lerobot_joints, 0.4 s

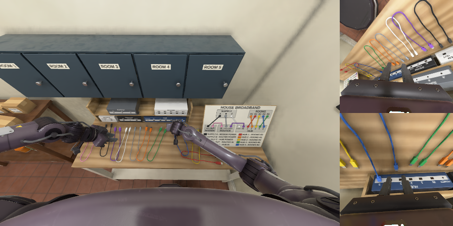R joints 25 21 -58 87 -8 -62 64, 548 -30 82, 57 4 -82, -7 100 0, 28. L joints -28 102 -7 119 -27 1 72, 410 317 185, 32 -33 -89, 72 70 0, 28. Torso joints 785. Base. Head 0 52. Camera 130 2 769, 61 0 -79, 0 -100 0
{"right_j1.pos": 25.2, "right_j2.pos": 20.6, "right_j3.pos": -58.1, "right_j4.pos": 86.8, "right_j5.pos": -7.8, "right_j6.pos": -62.1, "right_j7.pos": 64.3, "right_grip.pos": 25, "left_j1.pos": -27.9, "left_j2.pos": 102.0, "left_j3.pos": -7.2, "left_j4.pos": 119.3, "left_j5.pos": -27.4, "left_j6.pos": 1.1, "left_j7.pos": 72.1, "left_grip.pos": 25, "t1.pos": 785.2, "forward.pos": 0.0, "left.pos": 0.0, "turn_left.pos": 0.0, "pan.pos": -0.1, "tilt.pos": 52.0}

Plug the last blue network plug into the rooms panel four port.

{"right_j1.pos": 27.3, "right_j2.pos": 17.6, "right_j3.pos": -61.0, "right_j4.pos": 76.3, "right_j5.pos": -4.9, "right_j6.pos": -54.5, "right_j7.pos": 62.7, "right_grip.pos": 25, "left_j1.pos": -27.8, "left_j2.pos": 102.0, "left_j3.pos": -7.3, "left_j4.pos": 119.3, "left_j5.pos": -27.4, "left_j6.pos": 1.1, "left_j7.pos": 72.1, "left_grip.pos": 25, "t1.pos": 785.2, "forward.pos": 0.2, "left.pos": 0.0, "turn_left.pos": 0.0, "pan.pos": 0.0, "tilt.pos": 52.0}
